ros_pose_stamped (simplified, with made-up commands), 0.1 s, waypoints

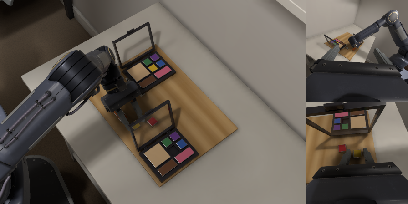R 513 -125 29, 11 -73 -67, -99 -15 0, 40. L 364 253 320, 47 -84 -26, -80 -53 27, 110. Base. Camera 259 -639 1110, 27 44 -86, 87 -49 3
right_pose: {position: {x: 0.5134, y: -0.1253, z: 0.0292}, orientation: {x: 0.693, y: -0.596, z: 0.310, w: 0.264}}
right_gripper: {position: 0.0399}
left_pose: {position: {x: 0.3639, y: 0.2529, z: 0.3204}, orientation: {x: 0.734, y: -0.300, z: 0.476, w: 0.381}}
left_gripper: {position: 0.1100}
base: {forward: 0.0000, left: 0.0000, turn_left: 0.000}

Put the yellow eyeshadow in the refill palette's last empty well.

right_pose: {position: {x: 0.5136, y: -0.1257, z: 0.0290}, orientation: {x: 0.693, y: -0.595, z: 0.308, w: 0.266}}
right_gripper: {position: 0.0219}
left_pose: {position: {x: 0.3638, y: 0.2523, z: 0.3203}, orientation: {x: 0.734, y: -0.300, z: 0.476, w: 0.381}}
base: {forward: 0.0009, left: -0.0003, turn_left: 0.001}
